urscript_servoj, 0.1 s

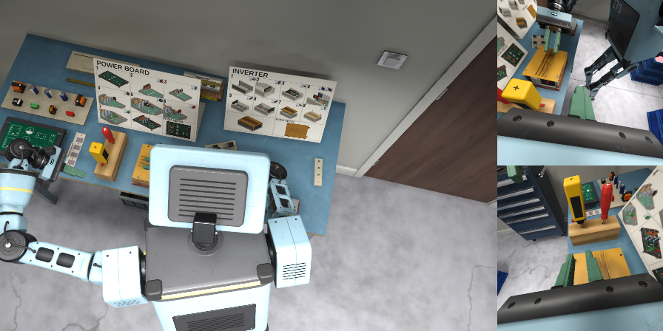R joints 78 7 -67 101 -130 57 10, 457 183 176, 25 78 -57, 95 -30 1, 21. L joints 107 75 -82 81 -37 103 -96, 414 401 258, -29 -77 -57, -93 35 0, 0. Torso joints 451. Base. Camera -147 -10 1738, 33 -11 -94, -15 -99 6
servoj([1.3668, 0.1189, -1.1687, 1.7626, -2.2689, 0.9953, 0.1659]) # right
rq_move(206) # right
servoj([1.8641, 1.3012, -1.4388, 1.4156, -0.6468, 1.8046, -1.6746]) # left
rq_move(255) # left
set_torso([0.451])
set_base([0.000, 0.000, 0.0000])

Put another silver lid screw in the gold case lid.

servoj([1.4141, 0.1916, -1.0992, 1.8607, -2.2278, 1.0855, 0.2287]) # right
servoj([1.8631, 1.3006, -1.4413, 1.4139, -0.6478, 1.8037, -1.6765]) # left
